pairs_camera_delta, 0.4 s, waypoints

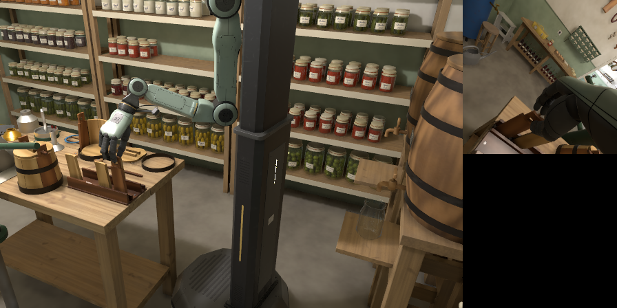R -427 5 1362, -21 86 46, -38 36 -85, 24, tips 19 35 149, 31 77 150, 8 78 150, -13 48 79. Base. Camera 837, 3 -89 -45

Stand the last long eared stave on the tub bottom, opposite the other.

position x=+0 y=+6 z=+3 rotation rx=+0.0 ry=+0.0 rz=+0.1 grip=-17 thumb thumb_x=+0 thumb_y=+8 thumb_z=+0 index index_x=+0 index_y=-10 index_z=+0 middle middle_x=+0 middle_y=-9 middle_z=+0 ring ring_x=+0 ring_y=+0 ring_z=+0 | base forward=+0 left=+0 turn_left=+0.0
